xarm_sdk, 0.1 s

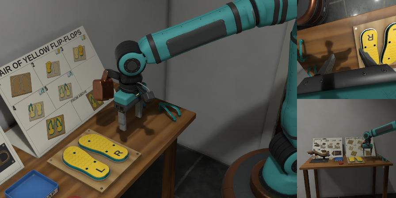R 565 356 90, 1 0 -100, 15 99 1, 75. Camera 108 1208 827, 35 -75 -56, -90 -43 1
arm.set_servo_cartesian([564.7, 356.1, 89.7, 179.7, 0.3, 171.3])
arm.set_gripper_position(577)

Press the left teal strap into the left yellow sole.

arm.set_servo_cartesian([539.6, 296.3, 91.3, 180.1, 0.4, 171.7])
